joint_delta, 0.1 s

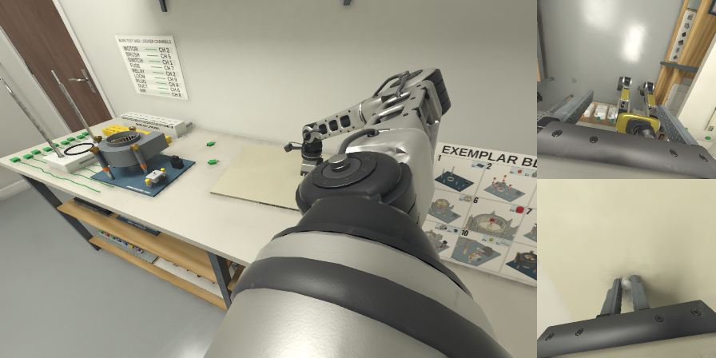R joints 62 108 -100 81 -73 56 -42, 173 -659 27, 0 0 -100, 14 -99 0, 17. L joints 155 41 -111 105 -38 102 -119, 300 164 442, 0 0 -100, 0 -100 0, 110. Torso joints 407. Base. Head -66 38. Camera 75 -79 493, 32 -72 -61, -91 -41 0

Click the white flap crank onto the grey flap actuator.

R500503505503498505501483 B500500500 E500500
